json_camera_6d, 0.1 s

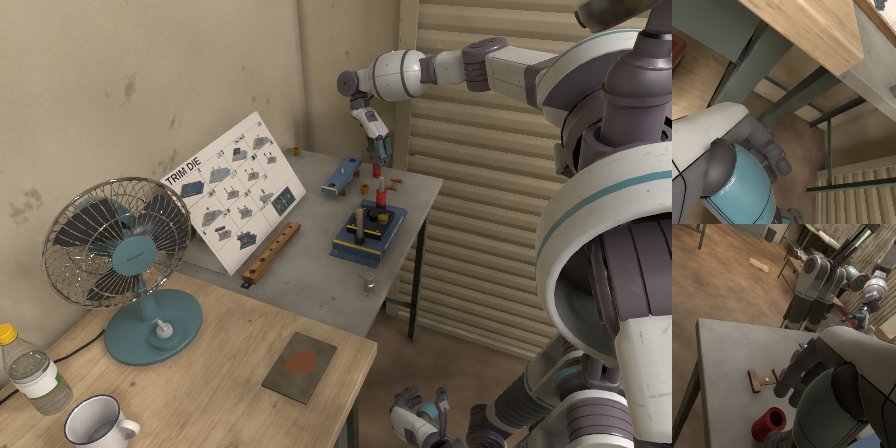R 136 -220 1508, 6 81 59, 42 52 -75, 38, tips 21 29 153, 34 88 154, 9 87 154. L 200 376 993, 48 -19 85, 82 -25 -52, 40, tips 21 -27 153, 30 -88 155, 6 -88 154. Base. Camera 1695, -4 -78 -62
{"right": {"position": [0.136, -0.220, 1.508], "rotation": [0.907, -0.288, 0.308, 0.418, 0.516, -0.747], "gripper": 0.038, "thumb": [0.021, 0.029, 0.153], "index": [0.034, 0.088, 0.154], "middle": [0.009, 0.087, 0.154]}, "left": {"position": [0.200, 0.376, 0.993], "rotation": [-0.313, -0.949, -0.040, 0.818, -0.248, -0.518], "gripper": 0.040, "thumb": [0.021, -0.027, 0.153], "index": [0.030, -0.088, 0.155], "middle": [0.006, -0.088, 0.154]}, "base": [0.000, 0.000, 0.000]}

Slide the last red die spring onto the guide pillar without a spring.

{"right": {"position": [0.137, -0.207, 1.518], "rotation": [0.906, -0.289, 0.308, 0.419, 0.515, -0.748], "gripper": 0.033, "thumb": [0.021, 0.034, 0.152], "index": [0.034, 0.085, 0.153], "middle": [0.009, 0.084, 0.153]}, "left": {"position": [0.200, 0.376, 0.993], "rotation": [-0.313, -0.949, -0.040, 0.818, -0.249, -0.518], "gripper": 0.040, "thumb": [0.021, -0.027, 0.153], "index": [0.030, -0.088, 0.155], "middle": [0.006, -0.088, 0.154]}, "base": [0.000, 0.000, 0.000]}
